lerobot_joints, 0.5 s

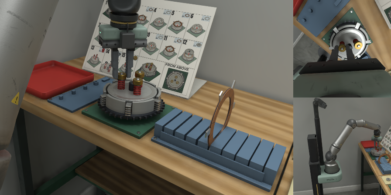R joints -12 32 13 82 -7 67 -28, 580 203 106, 0 0 -100, 81 -59 0, 24. Torso joints 441. Camera 23 -224 372, 77 48 -43, 55 -83 7
{"j1.pos": -12.1, "j2.pos": 32.1, "j3.pos": 12.7, "j4.pos": 81.8, "j5.pos": -7.4, "j6.pos": 66.8, "j7.pos": -28.3, "grip.pos": 22, "t1.pos": 441.1}

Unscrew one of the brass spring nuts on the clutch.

{"j1.pos": -3.0, "j2.pos": 33.8, "j3.pos": 26.6, "j4.pos": 81.8, "j5.pos": -15.5, "j6.pos": 67.9, "j7.pos": -87.5, "grip.pos": 0, "t1.pos": 441.1}
